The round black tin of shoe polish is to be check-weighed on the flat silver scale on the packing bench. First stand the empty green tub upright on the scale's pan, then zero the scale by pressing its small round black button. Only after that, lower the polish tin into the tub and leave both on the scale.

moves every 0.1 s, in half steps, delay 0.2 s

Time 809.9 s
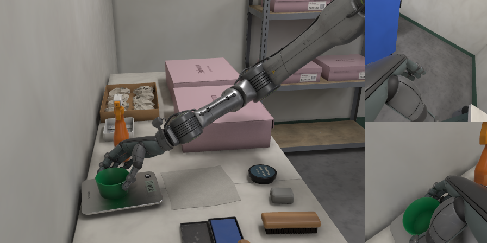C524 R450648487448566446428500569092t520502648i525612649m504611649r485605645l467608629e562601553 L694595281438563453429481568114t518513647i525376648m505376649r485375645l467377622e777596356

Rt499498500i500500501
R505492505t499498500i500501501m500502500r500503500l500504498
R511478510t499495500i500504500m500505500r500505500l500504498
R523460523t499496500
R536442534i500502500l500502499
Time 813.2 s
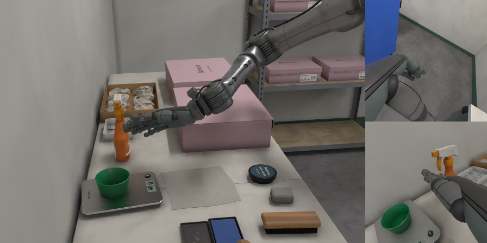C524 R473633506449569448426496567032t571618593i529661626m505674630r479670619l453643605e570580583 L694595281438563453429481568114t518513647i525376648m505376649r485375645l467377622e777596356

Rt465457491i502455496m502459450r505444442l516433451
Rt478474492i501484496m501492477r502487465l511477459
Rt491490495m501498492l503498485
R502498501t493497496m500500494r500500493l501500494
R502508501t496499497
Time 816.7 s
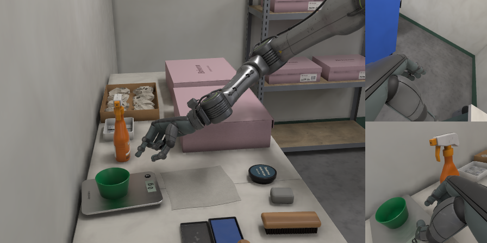C524 R473641506450569448425496566042t520518647i518603653m507552589r488548578l474546571e573587581 L694595281438563453429481568114t518513647i525376648m505376649r485375645l467377622e777596356

Rt500494498
Ri500506498
Rt500497499
hold
R511496501t500507501i500497500
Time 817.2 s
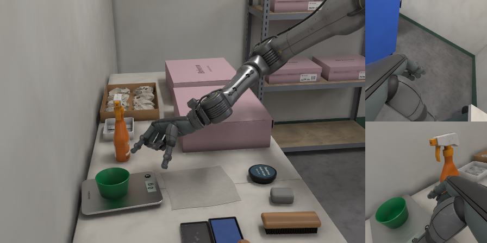C524 R473641506450569448425496566080t518488647i518620649m507552589r488548578l475546571e573587581 L694595281438563453429481568114t518513647i525376648m505376649r485375645l467377622e777596356

R530494505t500507502i500498501
R556492508498498501500t500510502i500495501m500500498r500500498l500500498
R582492512498496501500t500503500i500503499m501500500r500500501l501500500
R603490514498494499500t500499500i500505499r500500501
R620490516t500502500i500502499m500500499r500500499l500500499
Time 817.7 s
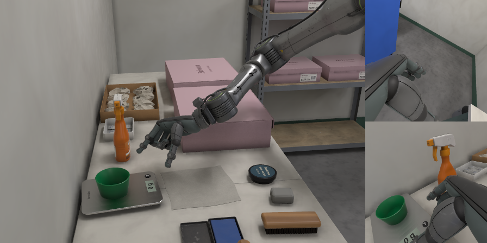C524 R479641507450569447425496566068t518496649i518612651m507552588r488548577l474546570e575586583 L694595281438563453429481568114t518513647i525376648m505376649r485375645l467377622e777596356

R630492516498494499500t500499500i500504499m499500500r499500500l499500500
R635494517498494499500r500500501l500500501
R635496517498494499500t500503500i500498500m500500499r500500499l501500500
R635498517498494499500t500509501i500491502m501500496r500500496l501501497
R635500517498494499500t500510501i500491502
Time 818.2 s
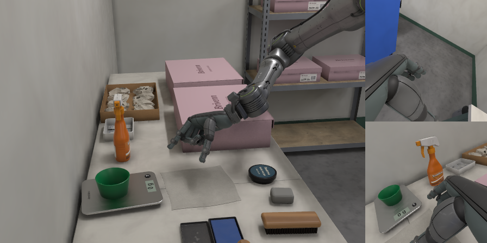C524 R502639510452568445423497564072t518496649i518618650m507552588r488548578l474546571e590583593 L694595281438563453429481568114t518513647i525376648m505376649r485375645l467377622e777596356

R631500518498492501500t500495499i500503498m500500502r500500502l500500501
R626500517t500495499i500506498r500500503
R616502515498494499500t500492499i500509498r500500503
R609504513498494499500t500497500i500502500m500500501
R601506513t500498500i500499500
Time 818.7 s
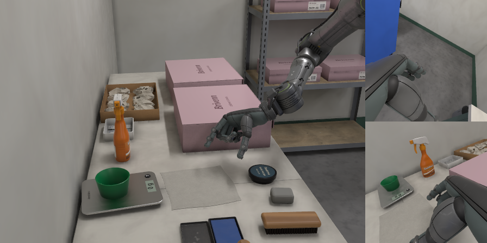C524 R532639513455568442420498560068t518498648i518615650m507552588r488548578l474547570e617585599 L694595281438563453429481568114t518513647i525376648m505376649r485375645l467377622e777596356

R595508515498496499500
R590510514498496499500
R584510513
R575510511498496501500
R562510509500496500500
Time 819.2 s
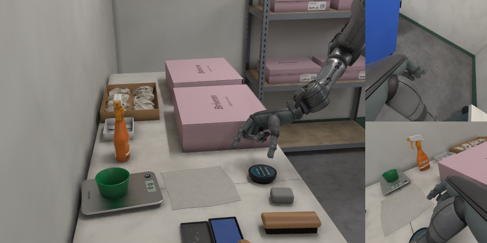C524 R552641516457568440419499558071t518496648i518616650m507552588r488548579l474547571e646585598 L694595281438563453429481568114t518513647i525376648m505376649r485375645l467377622e777596356

R550510508499496498500
R533506506
hold
R505502503
hold
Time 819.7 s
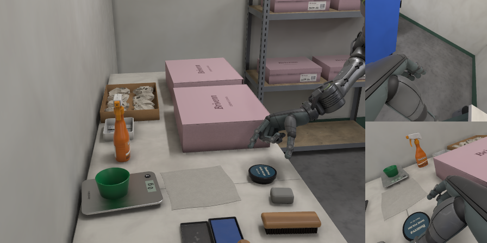C524 R565643517458568439417500556071t518496648i518616650m507552588r488548579l474547571e665582593 L694595281438563453429481568114t518513647i525376648m505376649r485375645l467377622e777596356

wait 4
R499502502
R497502503
hold
hold
hold
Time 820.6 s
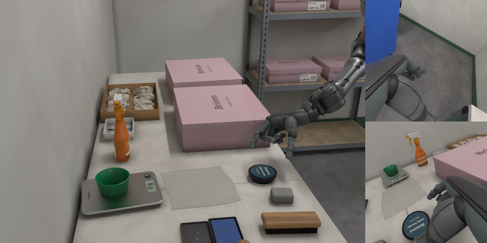C524 R565643517459568439417500556071t518496648i518616650m507552588r488548579l474547571e666582593 L694595281438563453429481568114t518513647i525376648m505376649r485375645l467377622e777596356

R494514491
R487530483
R480546472
R478554471
R480550472
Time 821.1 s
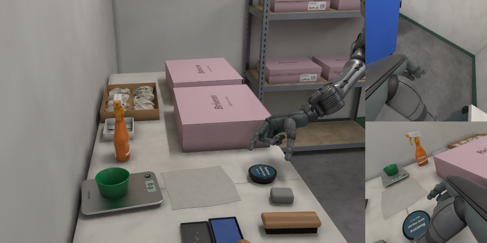C524 R564645516459568439417500556071t518496648i518616650m507552588r488548579l474547571e665584592 L694595281438563453429481568114t518513647i525376648m505376649r485375645l467377622e777596356

R483544475i500499500
R487532481t500499500i499500500
R491524488t500504501i500496501m500500499r500500499
R494512493t500500499i500500499m500500501r500501500
Rt500502499i500498499r500500501
